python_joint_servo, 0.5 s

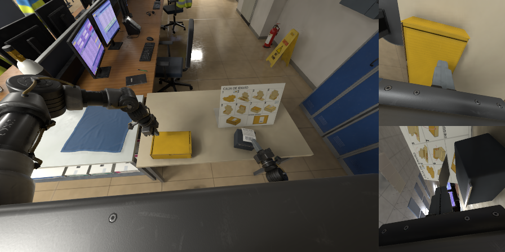R joints -5 48 -63 77 61 20 -31, 423 -411 122, 97 23 0, 0 0 -100, 0. L joints 81 25 -117 92 -49 -3 62, 505 157 151, -1 -21 -98, 100 -6 0, 0. Torso joints 930. Base. Head -4 57. Camera 120 -5 812, 54 -4 -84, -8 -100 0
right.servo_j([-0.079, 0.844, -1.107, 1.347, 1.066, 0.342, -0.546])
right.gripper.move(0.000)
left.servo_j([1.422, 0.442, -2.034, 1.608, -0.859, -0.059, 1.080])
left.gripper.move(0.000)
torso.move(0.930)
base.move(0.000, 0.000, 0.000)
head.move(-0.077, 1.000)

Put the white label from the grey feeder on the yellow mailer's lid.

right.servo_j([-0.041, 0.898, -1.167, 1.620, 1.016, 0.200, -0.735])
left.servo_j([1.423, 0.443, -2.034, 1.608, -0.860, -0.058, 1.080])
left.gripper.move(0.003)
